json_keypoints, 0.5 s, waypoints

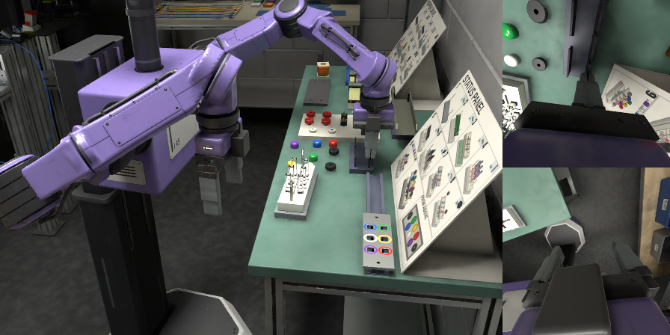R 362 -339 202, 0 0 -100, 0 -100 0, 94. L 562 140 58, 0 0 -100, 99 15 0, 2. Camera 662 -1039 672, -29 82 -49, 95 31 -4
{"right": {"points": [361.4, -339.5, 321.5, 361.4, -282.4, 201.6, 361.6, -396.4, 201.5]}, "left": {"points": [561.5, 140.4, 177.9, 572.5, 142.0, 57.9, 551.0, 138.8, 57.9]}}

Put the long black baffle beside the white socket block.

{"right": {"points": [361.4, -339.7, 321.7, 361.4, -282.6, 201.8, 361.5, -396.6, 201.7]}, "left": {"points": [499.5, 47.1, 294.1, 508.8, 48.7, 174.1, 488.7, 46.4, 174.2]}}
